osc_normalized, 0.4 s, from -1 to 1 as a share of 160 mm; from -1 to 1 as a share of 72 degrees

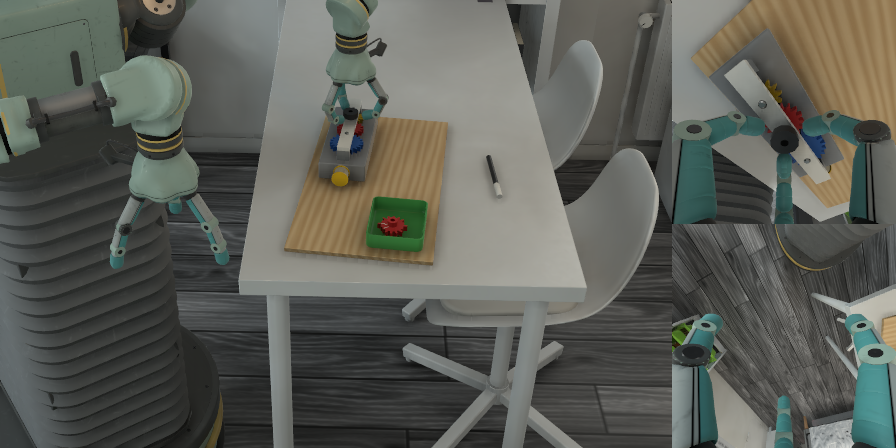R 484 26 218, 0 0 -100, 0 100 0, 142, tips 0 -82 147, 71 41 147, -71 41 147. L 150 565 83, 0 0 -100, 72 70 0, 46, tips 0 31 133, 27 -16 133, -27 -15 133. Camera 1494 -385 1030, -67 45 -59, 56 83 1

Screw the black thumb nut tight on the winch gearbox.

[0.000, 0.000, 0.000, 0.000, 0.000, 0.000, -1.00, 0.000, 0.000, 0.000, 0.000, 0.000, 0.000, 0.000, 0.000, 0.000, 0.001, -0.001, 0.003, -0.003, -0.006, 0.691, 0.35, 0.000, 0.000, 0.000, 0.000, 0.000, 0.000, 0.000, 0.000, 0.000]
